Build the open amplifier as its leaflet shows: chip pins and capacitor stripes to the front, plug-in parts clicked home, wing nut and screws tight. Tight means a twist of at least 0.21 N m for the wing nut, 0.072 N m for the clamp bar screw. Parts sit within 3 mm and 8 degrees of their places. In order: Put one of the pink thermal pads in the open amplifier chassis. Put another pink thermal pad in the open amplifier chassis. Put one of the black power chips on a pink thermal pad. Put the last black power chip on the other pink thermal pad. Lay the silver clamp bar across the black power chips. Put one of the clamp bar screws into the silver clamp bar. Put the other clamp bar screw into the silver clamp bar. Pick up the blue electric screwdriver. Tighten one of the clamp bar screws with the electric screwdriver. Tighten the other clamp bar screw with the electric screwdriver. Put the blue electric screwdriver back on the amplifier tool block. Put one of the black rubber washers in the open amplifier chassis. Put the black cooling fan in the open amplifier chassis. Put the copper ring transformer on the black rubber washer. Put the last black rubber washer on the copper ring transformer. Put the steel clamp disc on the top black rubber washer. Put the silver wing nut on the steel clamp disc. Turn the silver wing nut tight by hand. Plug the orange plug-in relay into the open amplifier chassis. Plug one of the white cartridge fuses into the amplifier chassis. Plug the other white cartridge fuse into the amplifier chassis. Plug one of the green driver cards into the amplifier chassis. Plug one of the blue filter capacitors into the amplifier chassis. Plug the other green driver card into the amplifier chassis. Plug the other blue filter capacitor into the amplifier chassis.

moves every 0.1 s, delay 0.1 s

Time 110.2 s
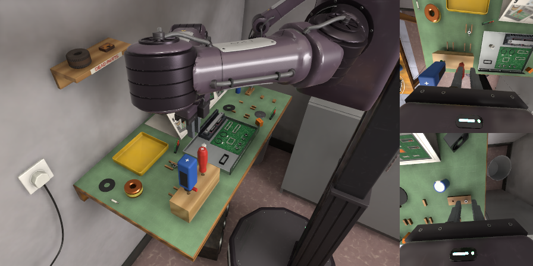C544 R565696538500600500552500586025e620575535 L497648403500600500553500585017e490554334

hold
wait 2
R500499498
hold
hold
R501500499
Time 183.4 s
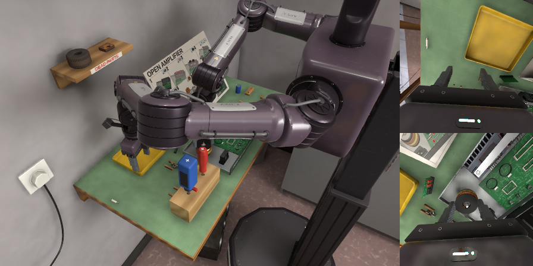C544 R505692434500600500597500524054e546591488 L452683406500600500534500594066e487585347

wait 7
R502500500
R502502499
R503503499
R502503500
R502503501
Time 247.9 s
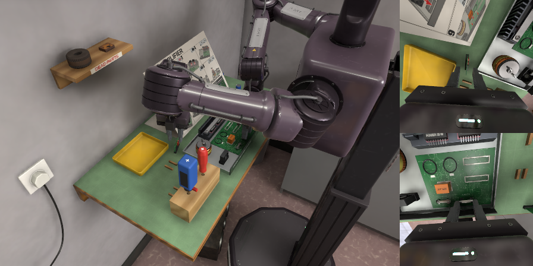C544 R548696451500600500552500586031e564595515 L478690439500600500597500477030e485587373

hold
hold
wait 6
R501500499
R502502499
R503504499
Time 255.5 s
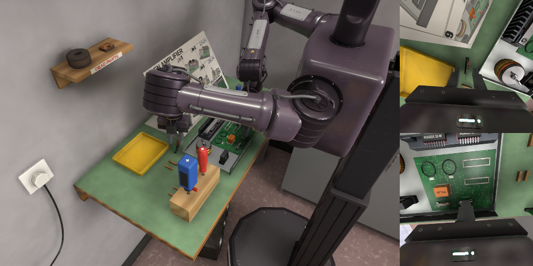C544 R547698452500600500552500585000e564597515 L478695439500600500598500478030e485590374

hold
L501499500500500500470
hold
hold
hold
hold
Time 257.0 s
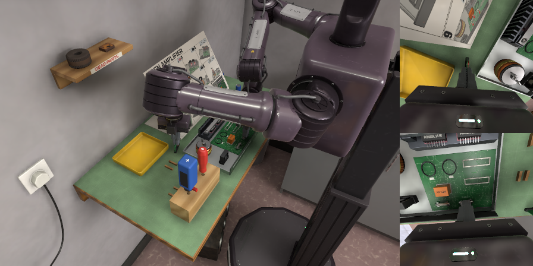C544 R547698452500600500552500585000e564597515 L479695440500600500598500478001e485590374

R504492506
R508484516 L501498500
R516483531500503500500 L501487500
R521486545500506501500 L502475501500502500500
R518492556500509501500 L507467504500503501500
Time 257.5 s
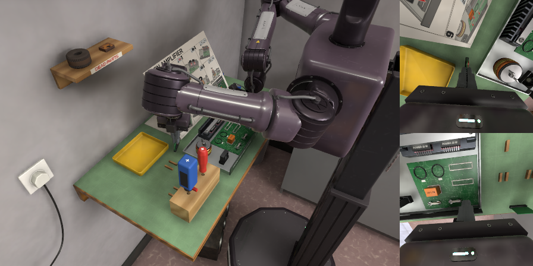C544 R551692462500600500555500584000e572593522 L478692440500600500597500478001e485589374

R510498562500512500540e567496530 L515467507500504501500
R500503564500514499540e558499520 L526472515500505500500
R492506563500515499540e545503512 L537480522499507500500
R489504563500515500540e535503506 L547488528499509500500
R489499563501515500529 L554495531500510499500
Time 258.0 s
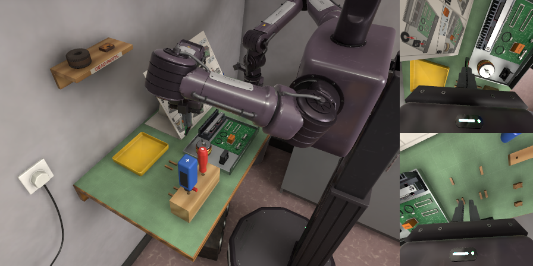C544 R554693496500600499573501568019e606592535 L492677448499600500595501467001e487581377

R490493561501513500500 L556499532500510500500
R492489556501511500500 L556500531500510500500
R493489548501507500500 L553504530500508500500e518502544
R493492538501503500500 L548509527501507500500
R495498526 L538518520501505499500
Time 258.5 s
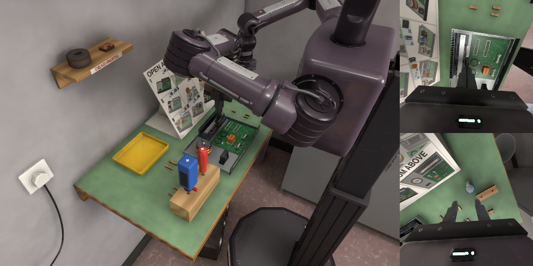C544 R549689527500600499585500552041e617592536 L522678465499600500587501451001e495581399

R497502516 L526525513
R499503507 L511525506500501500500
R500503501 L502522500
L500512498501500500500
L500503498
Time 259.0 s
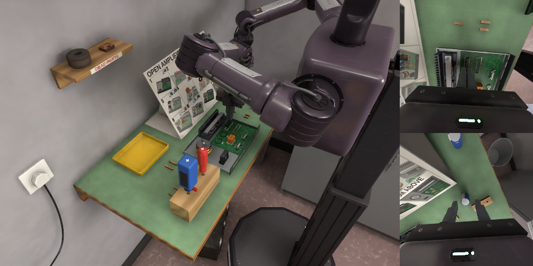C544 R548691534500600500585500552041e616592536 L532690470500600499586500448001e501588411

hold
hold
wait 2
R500498498 L500499498
R500498497 L499499497
hold
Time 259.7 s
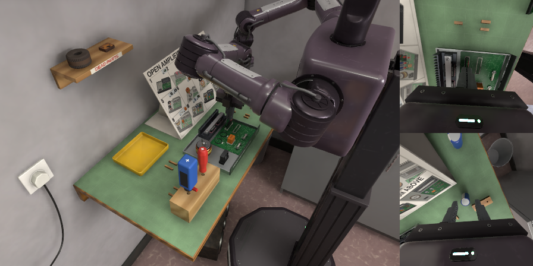C544 R548690534500600500585500552041e617592536 L532691470500600500586500448001e501589411

hold
R500499499
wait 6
L501500499
L501502499
L501504498
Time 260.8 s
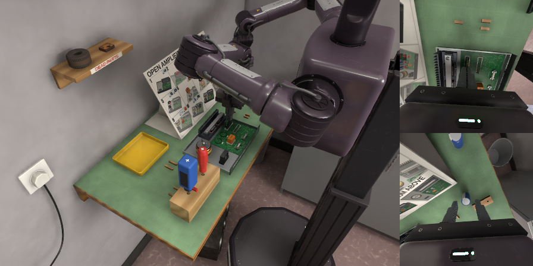C544 R548690534500600500585500552041e616592536 L531691470500600500586500448001e500589410

L501504498
L501503498
L501503499
L500504499
L500504499
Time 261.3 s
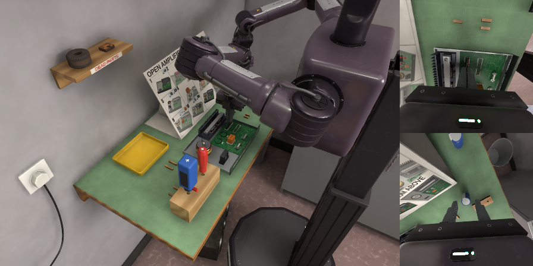C544 R548690534500600500585500552041e616592536 L532693469500600500586500448001e501590411

L501505499
L501506499
L500500499
hold
hold
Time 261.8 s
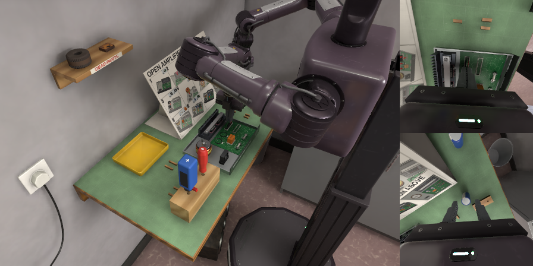C544 R548690534500600500585500552041e616592536 L531693469500600500586500448001e501590411

hold
hold
hold
L501499499
L501498499
hold
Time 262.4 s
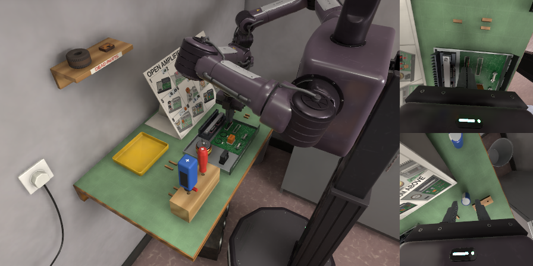C544 R548690534500600500585500552041e616592536 L531693469500600500586500448001e500590411

hold
R500507498 L501498499500500500514
R499516498 L501498499500500500508
R500518499
R501514499
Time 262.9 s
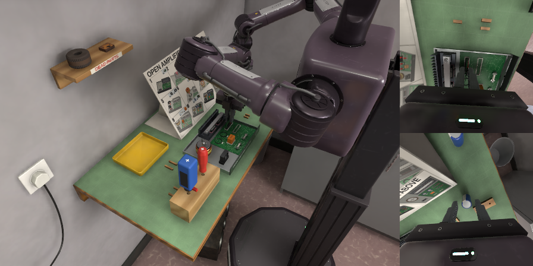C544 R548695533500600500585500552041e615593536 L532693470500600500586500448014e500590411

R501507499
R500501498
hold
R501499498500500500476
hold
hold
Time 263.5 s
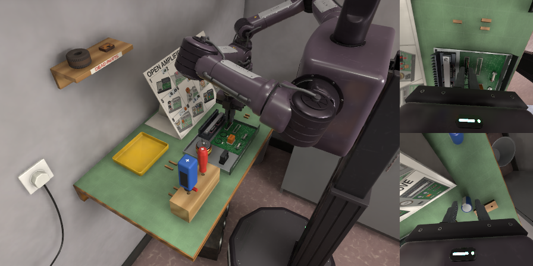C544 R548698533500600500585500552041e614595536 L532693469500600500586500448007e500590411

hold
hold
hold
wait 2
R501487499500496500490 L497490497
R500475499500491500500 L492481494
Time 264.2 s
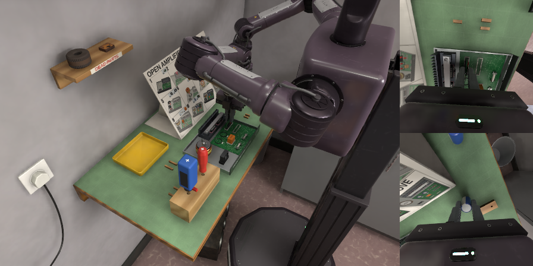C544 R548698533500600500585500552024e614595536 L532693469500600500586500448007e500590411

R498468493500484500500 L479479485
R497467485500476500500 L466483476
R492472474500469500500e490484497 L455486470
R489480464500464500500 L451488468
R489487460500461500500 L450488468
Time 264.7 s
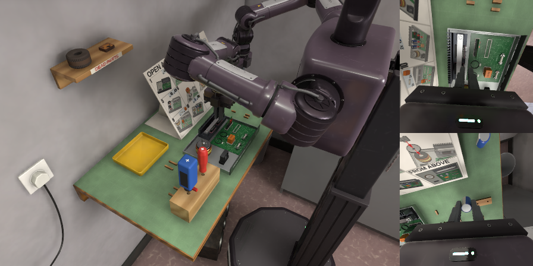C544 R546683528500600500560500580023e615588535 L517683461500600500586500448007e493583397

R490493460500459500500 L450488468
R490497460500458500500 L451489468
R490499461500458500500 L451489468
R489499462500458500500e470490491 L453489470
R490499462500458500500e470489489 L457490472
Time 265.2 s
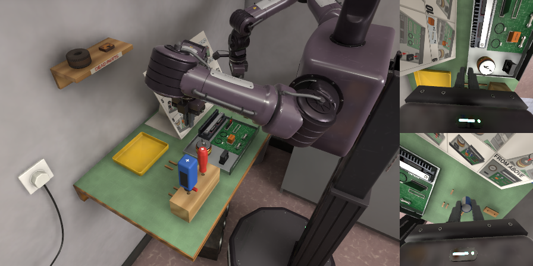C544 R539680507500600500486500599023e603584533 L489677445500600500586500448007e488579376

R490499463500458500500e470491488 L464492475
R490499463499458500500e470492486 L471493480
R490499463499458500500 L479494486
R490499463500458500500 L487496491
R490499462500458500500 L494498495
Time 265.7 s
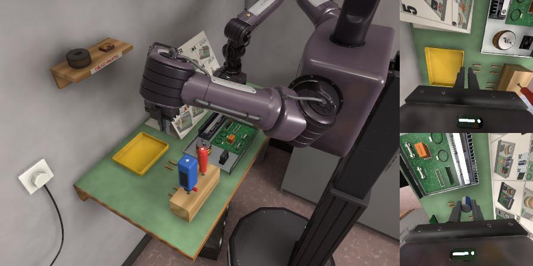C544 R532679486500600500418500557023e586578526 L469673433500600500586500448007e487577365

R490499460500458500500
R489500457500458500500
R488501454499459500500e467493468 L501499500
R487504453499462500500
R487509454500467501500
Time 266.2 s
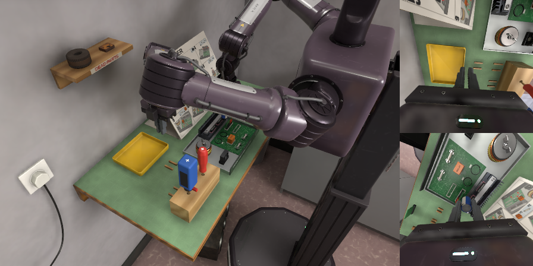C544 R525680464500600500402500481023e568575512 L467673432500600500586500448007e487577365

R490518463500481501500
R494524475
R498525489
R501521498
R502512502500500500500
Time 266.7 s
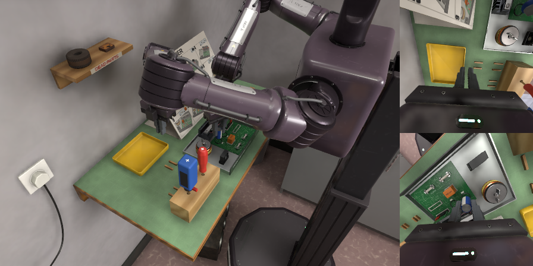C544 R520690446500600500413500451023e554580498 L467673432500600500586500448007e487577365

hold
hold
hold
hold
hold
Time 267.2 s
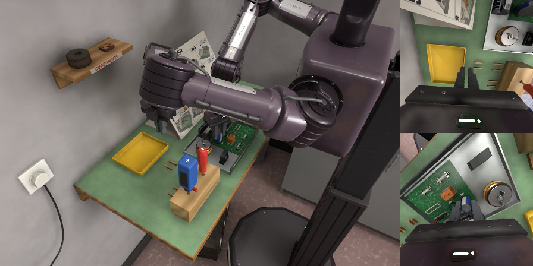C544 R520693447500600501413500451023e553582498 L467673432500600500586500448007e487577365

R502499502 L503499502
hold
hold
hold
hold
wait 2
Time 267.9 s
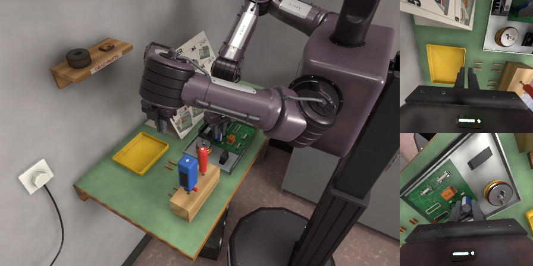C544 R520693447500600501413500451023e554582498 L468673432500600500586500448007e487577365

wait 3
R501501500
R501503500
R501504501
R501504501
R502504500
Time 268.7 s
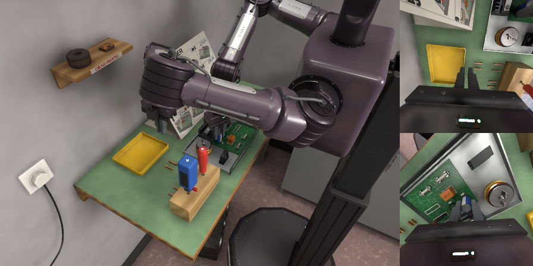C544 R520695447500600501413500451023e553583498 L468673432500600500586500448007e487577365

R502503500
R501503500
R501504501
R501506501 L501500500
R501507501
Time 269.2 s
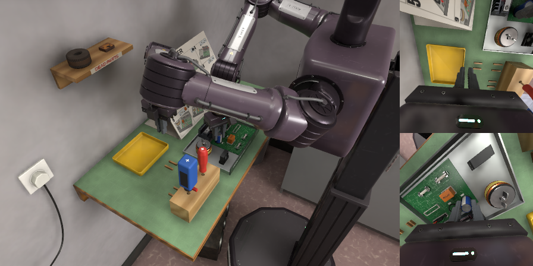C544 R520696447500600500413500451023e553584498 L468673432500600500586500448007e487577365

R501500500
hold
hold
hold
L502498500
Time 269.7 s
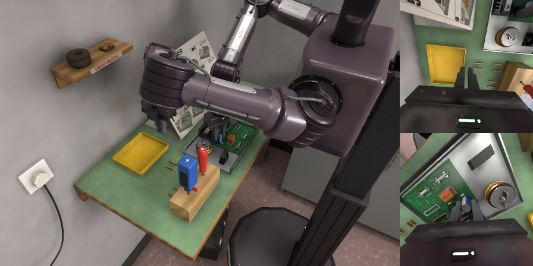C544 R520696447500600500413500451023e553584498 L468673432500600500586500448007e487577365

hold
hold
R501499500
R501498500
hold
hold
R501498500500500500514
R501498500500500500508
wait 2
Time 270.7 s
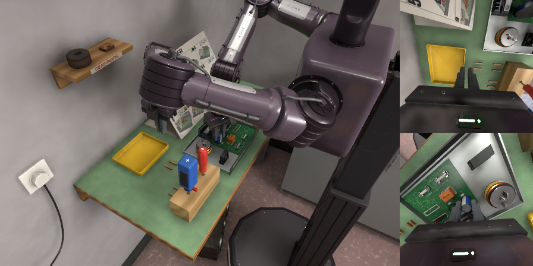C544 R520696447500600500413500451023e553584498 L468673432500600500586500448007e487577365

hold
hold
R502496501500502500500
R502488501500508500500
R502479501500517500500
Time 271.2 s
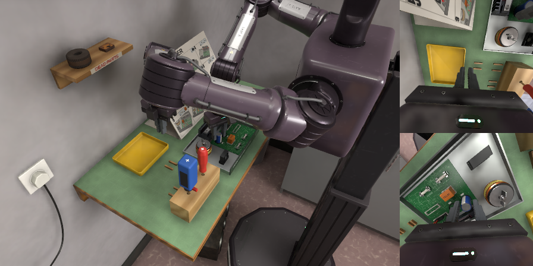C544 R520694447500600500411500454031e553583498 L468673432500600500586500448007e487577365

R502473500500529500500
R502471502500538500500
R503471505500542500500
R504473508500543501500
R505477511500544500500
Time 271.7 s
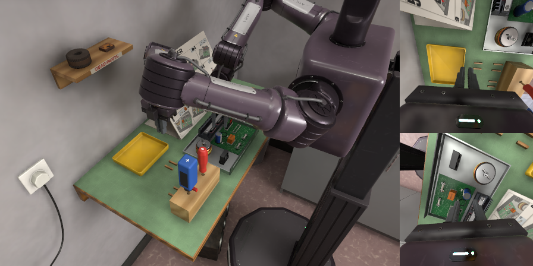C544 R520679448500600500401500516031e558580503 L468673432500600500586500448007e487577365

R506481514500544500500e513488511
R506485517500544500500e514487511
R507488519500544500500e515490512
R507492521500544500500e516492513
R508495521500544500500e515498514
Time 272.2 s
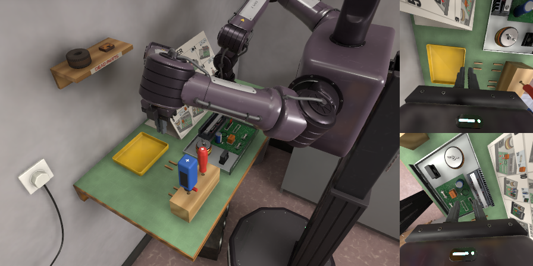C544 R523670457500600500446500584031e566575511 L468673432500600500586500448007e487577365

R508497521500544500500e514501514
R507499521500544500500e514497511
R506500521500544500500e514499510
R505500521500544500500e513505512
R504499522500544500500e513508513
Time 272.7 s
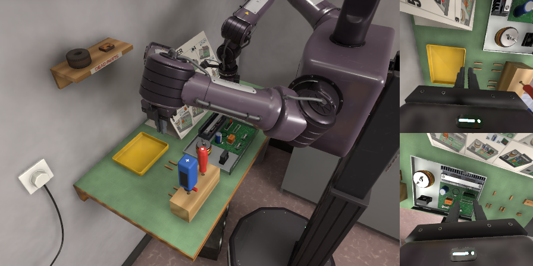C544 R527670469500600500528500596031e575574518 L468673432500600500586500448007e487577365

R502499522500544500500e512500508
R501500523500544500500e512496506
R499499523500544500500
R498499523500544500500
R497500523501543500500
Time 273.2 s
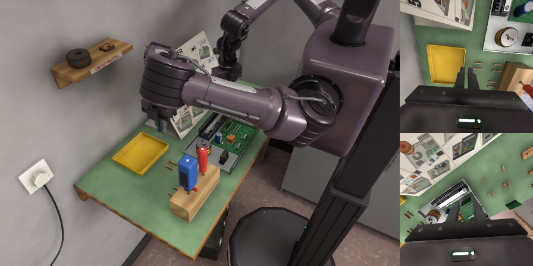C544 R527670482500600499590501543031e583575523 L468673432500600500586500448007e487577365

R494500524501544500500e504498501
R492500525500543500500e503494499
R490498524500540500500
R490499523500536500500
R491500521500530500500
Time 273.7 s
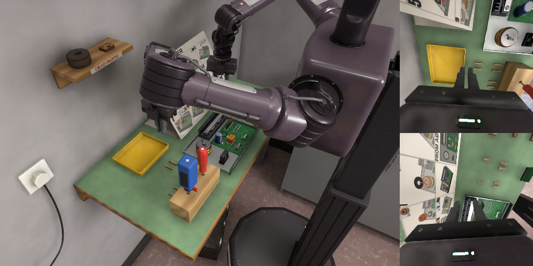C544 R523670495500600500594500465031e586576525 L468673432500600500586500448007e487577365

R491500520500522500500
R489501522500511500500
R489502523501504500500
R492506517
R495508510
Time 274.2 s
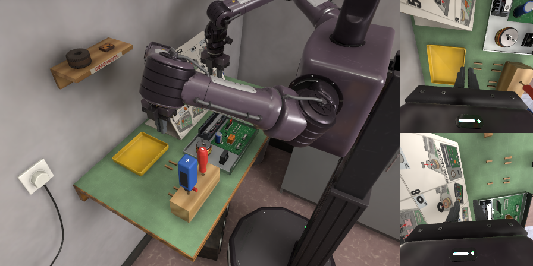C544 R517671508500600500580500440031e586579526 L468673432500600500586500448007e487577365

hold
R501500500
hold
hold
hold
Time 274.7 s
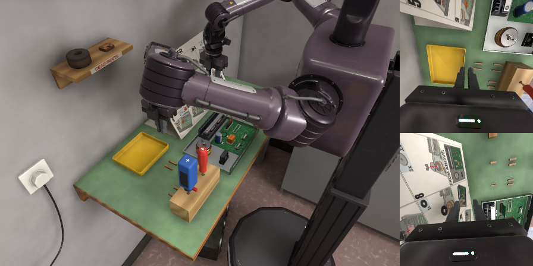C544 R516673510500600500580500440031e585580526 L468673432500600500586500448007e487577365

hold
hold
R501499498
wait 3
B499497500
B495487500
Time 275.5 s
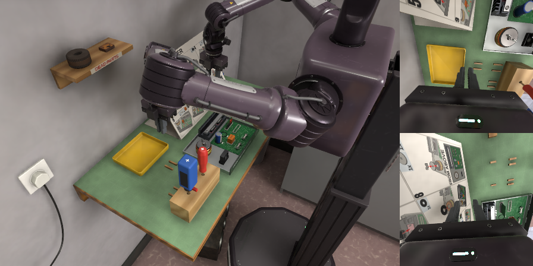C544 R516673509500600500580500440031e585580526 L468673432500600500586500448007e487577365

B489473500
B484462501
R507500505499500501500 B483457501
B484461500
R499500499 B489473500
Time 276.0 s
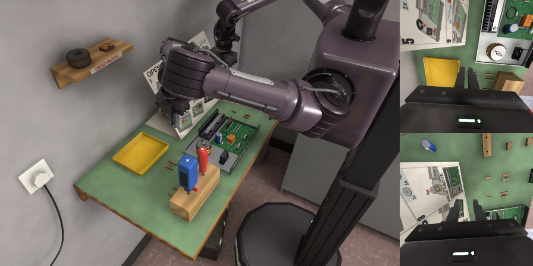C544 R529673519500600500580500440031e598580536 L481673442500600500586500448007e501576375

B495489500
hold
hold
hold
hold
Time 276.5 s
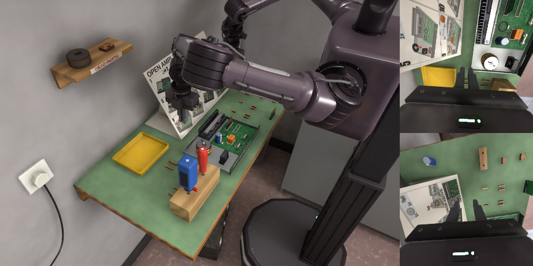C544 R534673523501600500580500441031e603580540 L486674446500600500586500449007e507577379

hold
hold
hold
hold
hold
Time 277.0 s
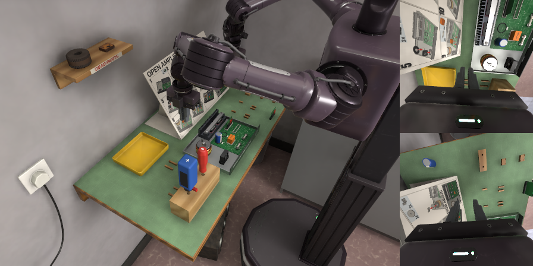C544 R535673524500600500580500440031e604580540 L487673447500600500586500448007e507577380

L513500504
L527501511501500499500
L542504518503500499500
L553506524504501498500
L558506526505501497500
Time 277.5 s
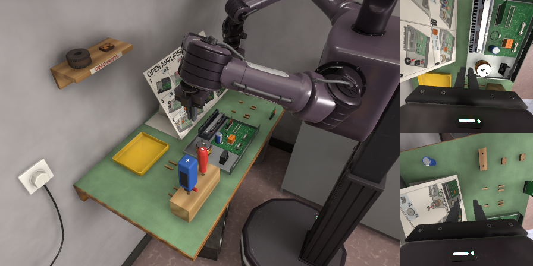C544 R535673524500600500580500440031e604580540 L497674451501600502586500448007e506577380

L560506527506501497500
L561506527506501496500
L562506527506501496522e500509525
L561506528507501496500e502509528
L561506528507501496500
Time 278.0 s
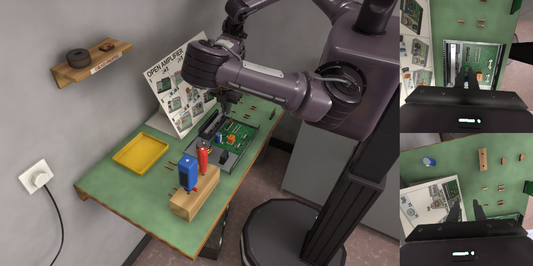C544 R535673524500600500580500440031e604580540 L531678465507599512585500447007e506582391

L561506527506500496500
L560506527506500496500
L559506526506501497500
L555507524504501498500
L547509520503500498500
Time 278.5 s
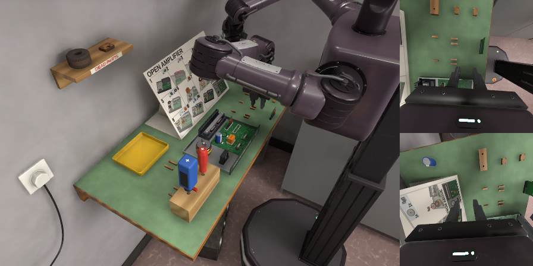C544 R535673524500600500580500440031e604580540 L564682480514596523584500446029e511589410

L537510515
L523512509
L511513503
L504510500
L500505499
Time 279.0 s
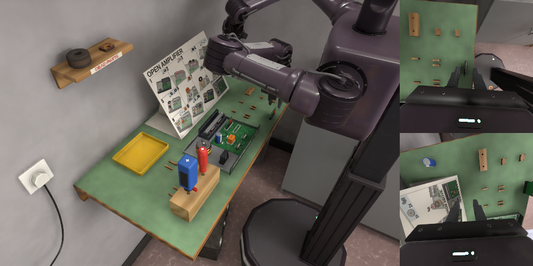C544 R535673524500600500580500440031e603580540 L582688488516596525584500446029e518596424

hold
L501500498
hold
hold
hold
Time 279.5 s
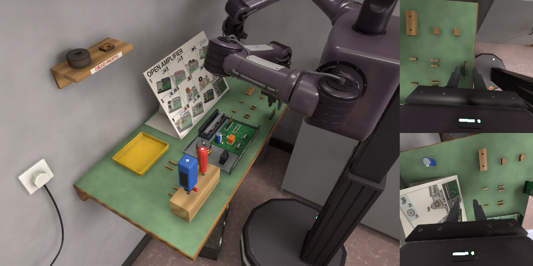C544 R535673524500600500580500440031e603580540 L582690488516595525584500446029e519597425

hold
hold
L500499498
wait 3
L501505498500502500500
L502510498500504500500
L502511498
L501509498
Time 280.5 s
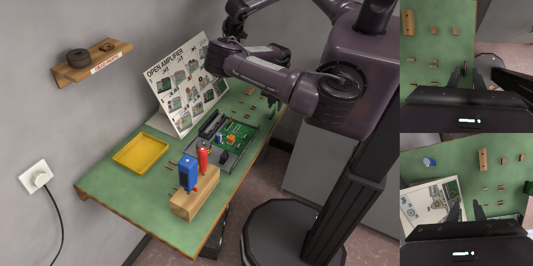C544 R535673524500600500580500440031e603580540 L582692487517595524582500443029e519598425

hold
L500501499
L500500499500500500471
hold
hold
hold
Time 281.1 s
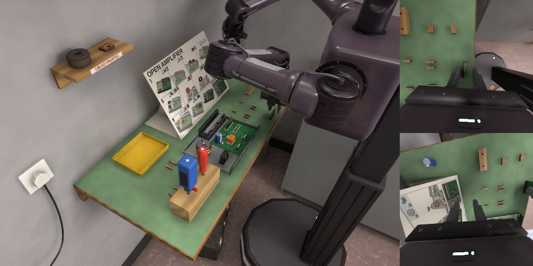C544 R535673524500600500580500440031e603580540 L582694487517596524582500443029e519599425

hold
hold
hold
hold
hold
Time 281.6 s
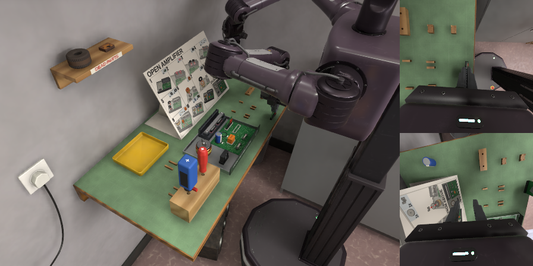C544 R535673524500600500580500440031e603580540 L582695487517596524582500443001e519599425

hold
R500487498 L500491498
R501475499e502485496 L499483498
R504468506e508477495 L495481496
R509468516e513481498 L490484492500499501500
R516479530e520491505 L483485489
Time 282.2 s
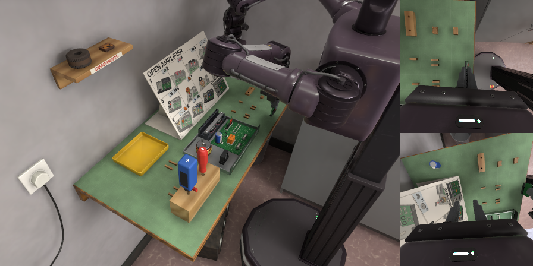C544 R536662526500600500580500440031e606574539 L580688486517596524582500443001e518596424

R519493543 L477487486500499500500
R509499548500501500500 L470492483500498500500e484490469
R495500547500501500510 L465496480e484492465
R479499541 L463498477500499500500e486495464
R469501535 L464499477500498500500e488496464
